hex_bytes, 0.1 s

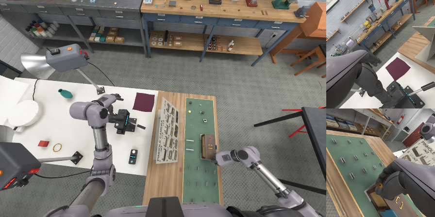R 370 826 -59, 0 100 1, -95 1 -32, 10, tips 15 35 123, 21 59 125, 5 60 126, -11 40 63, -27 38 56. L -286 620 251, 0 100 0, -30 0 -96, 96, tips 15 12 123, 26 -105 124, 5 -106 125, -16 -106 122, -40 -102 103. Base. Head -3 69. Camera 939, 0 93 36, 100 0 0

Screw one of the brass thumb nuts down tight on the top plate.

7FA800804813803A86FFF7FF7F27FD8008008008008008008008007EF800800800800800800800800800000800800800800800800800800800800800800800800800800800800800800
